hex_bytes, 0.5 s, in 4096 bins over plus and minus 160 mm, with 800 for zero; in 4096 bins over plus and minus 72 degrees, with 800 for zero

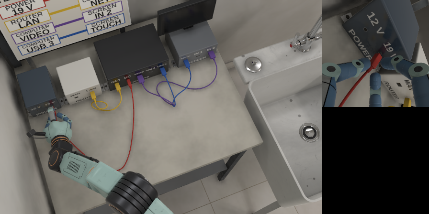R -360 1391 509, -31 51 80, 71 -43 55, 19, tips 0 -17 145, 16 9 146, -14 8 145. Base. Camera 1454, 1 93 36, 100 -1 0

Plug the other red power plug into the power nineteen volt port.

7D87E87BF8097F57FBE5E80080981982981A82E7DE815831800800800
